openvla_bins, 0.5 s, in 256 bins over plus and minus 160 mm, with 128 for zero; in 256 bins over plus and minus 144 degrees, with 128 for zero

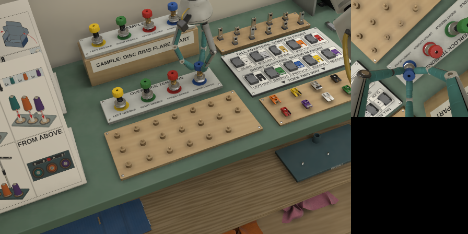R 61 -137 1096, 9 71 70, -62 -51 60, 22, tips 0 -18 199, 14 9 199, -15 8 200. Base. Camera 732, -9 -71 -70

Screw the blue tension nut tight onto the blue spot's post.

128 128 128 127 119 119 36 128 119 130 137 132 131 117 135 131 128 128 128
